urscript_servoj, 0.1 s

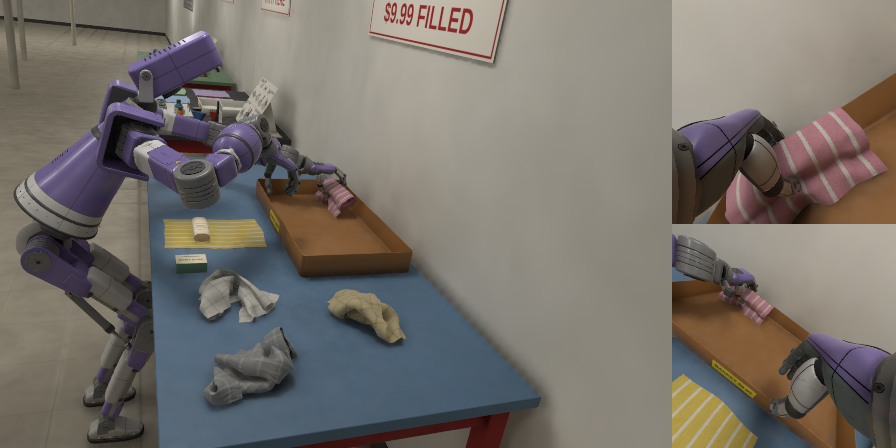R joints 108 72 -57 128 73 -81 50, 480 -232 171, -2 7 -100, 99 10 -1, 39, tips 15 20 124, 21 74 126, 4 74 125, -13 74 122. L joints 107 17 -81 66 13 -46 73, 780 33 72, 50 -6 -86, -86 4 -51, 49, tips 16 -14 124, 21 -79 125, 4 -78 125, -13 -78 122. Torso joints 326. Base. Camera 29 -1693 694, 38 85 -37, 92 -36 12
servoj([1.8921, 1.2556, -0.9997, 2.2337, 1.2709, -1.4058, 0.8652]) # right
rq_move(152) # right
set_thumb([0.015, 0.020, 0.124]) # right
set_index([0.021, 0.074, 0.126]) # right
set_middle([0.004, 0.074, 0.125]) # right
set_ring([-0.013, 0.074, 0.122]) # right
servoj([1.8683, 0.3018, -1.4207, 1.1462, 0.2312, -0.8020, 1.2761]) # left
rq_move(124) # left
set_thumb([0.016, -0.014, 0.124]) # left
set_index([0.021, -0.079, 0.125]) # left
set_middle([0.004, -0.078, 0.125]) # left
set_ring([-0.013, -0.078, 0.122]) # left
set_torso([0.326])
set_base([0.000, 0.000, 0.0000])

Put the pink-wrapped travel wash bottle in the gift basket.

rq_move(151) # right
set_ring([-0.013, 0.074, 0.121]) # right
servoj([1.8789, 0.2920, -1.4166, 1.1242, 0.2404, -0.7929, 1.2639]) # left
rq_move(164) # left
set_thumb([0.017, -0.033, 0.121]) # left
set_index([0.021, -0.069, 0.124]) # left
set_middle([0.004, -0.074, 0.124]) # left
set_ring([-0.012, -0.075, 0.121]) # left
